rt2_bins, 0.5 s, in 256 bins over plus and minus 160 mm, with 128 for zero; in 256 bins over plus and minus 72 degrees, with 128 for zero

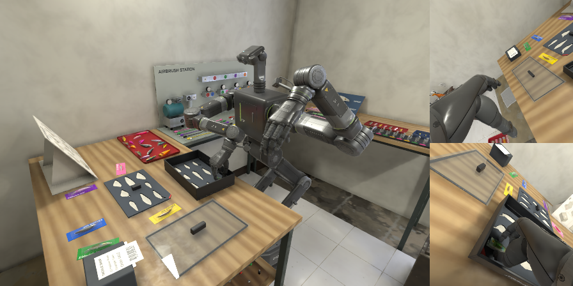R 362 170 28, -3 -1 -100, 99 11 -3, 12, tips 16 28 124, 15 65 126, 7 45 63, -10 42 56, -22 42 51. L 351 491 330, 0 0 -100, -98 -17 0, 96, tips 15 12 123, 21 -106 124, 4 -106 125, -13 -107 122, -28 -104 102. Base. Camera 837 971 625, -44 -80 -41, -87 49 0

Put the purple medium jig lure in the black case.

0 129 127 143 128 128 128 215 128 127 128 128 129 128 128 127 134 128 126 133 128 126 132 128 128 128 128 128 128 0 128 128 128 128 128 128 128 128 128 128 128 128 128 128 128 128 128 128
